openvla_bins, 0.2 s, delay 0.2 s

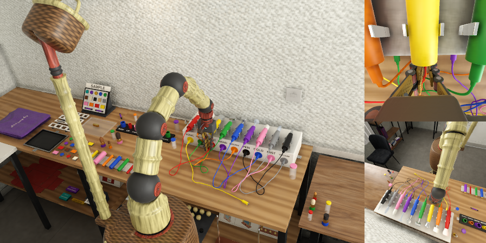R 149 141 1999, 11 81 57, 89 17 -41, 12. Base. Camera 1319, -11 -82 -57

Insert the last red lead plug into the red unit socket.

130 126 129 129 128 128 1 128 128 128
